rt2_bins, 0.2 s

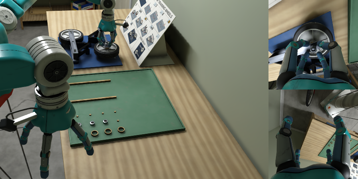R 460 -210 1175, -1 0 -100, -7 100 0, 126, tips 0 -73 123, 72 0 123, 0 72 123, -72 0 123. L 340 664 941, 0 0 -100, 76 -65 0, 33, tips 0 23 123, 23 0 123, 0 -24 123, -23 0 123. Base. Camera 666 -617 1677, -10 79 -61, 98 19 9

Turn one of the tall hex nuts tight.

0 128 128 128 128 128 128 0 128 128 128 128 128 128 128 128 128 128 128 128 128 127 129 128 128 206 188 128 128 128 128 128 128 128 128 128 128 128 128 128 128 128
